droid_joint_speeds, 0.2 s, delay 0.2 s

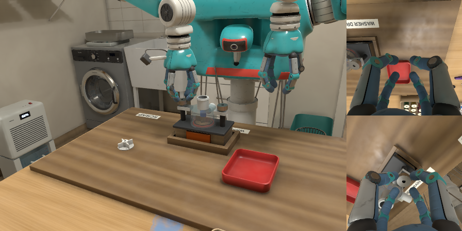R joints 109 33 -98 90 -69 70 81, 455 -46 141, 0 0 -100, -99 16 0, 32, tips 0 -23 123, 22 0 123, 0 22 123, -22 0 123. L joints 86 58 -68 107 -81 93 -160, 436 200 181, -2 0 -100, -67 74 1, 31, tips 0 22 123, 22 0 123, 0 -22 123, -22 0 123. Torso joints 422. Base. Camera 1098 285 383, -80 -45 -38, -47 88 -7

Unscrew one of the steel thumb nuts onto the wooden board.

[0.21, -0.11, -0.37, 0.00, 0.22, -0.29, 1.93, 0.75, 0.000, 0.000, 0.000, 0.000, 0.000, 0.000, 0.000, 0.000, 0.000, 0.000, 0.000, 0.000, 0.00, 0.00, 0.00, 0.00, 0.00, 0.00, 0.00, 0.75, 0.000, 0.000, 0.000, 0.000, 0.000, 0.000, 0.000, 0.000, 0.000, 0.000, 0.000, 0.000, 0.001, 0.000, 0.000, 0.00]
